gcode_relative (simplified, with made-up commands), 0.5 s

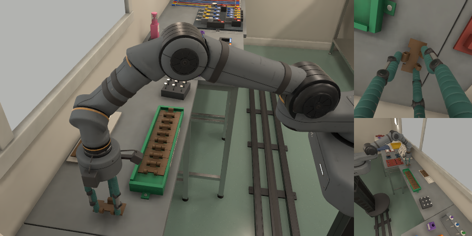R 662 147 46, 0 0 -100, -88 47 0, 50. Base. Camera 387 637 721, 14 -79 -59, -98 -18 0

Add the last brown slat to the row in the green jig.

G91 G1 X-43.2 Y-70.5 Z15.5 A0.0 B0.1 C-1.3 S44.6
